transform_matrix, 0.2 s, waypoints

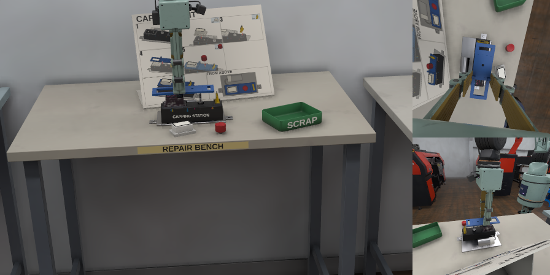R 718 494 123, 1 1 -100, 0 -100 -1, 54. Camera 725 -1383 702, 3 93 -37, 100 -5 -4
matrix: 1.000 -0.004 0.008 0.718 -0.004 -1.000 0.005 0.494 0.008 -0.005 -1.000 0.123; gripper: 0.054

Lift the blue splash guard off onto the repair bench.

matrix: 1.000 -0.003 0.002 0.663 -0.003 -1.000 -0.001 0.473 0.002 0.001 -1.000 0.123; gripper: 0.045
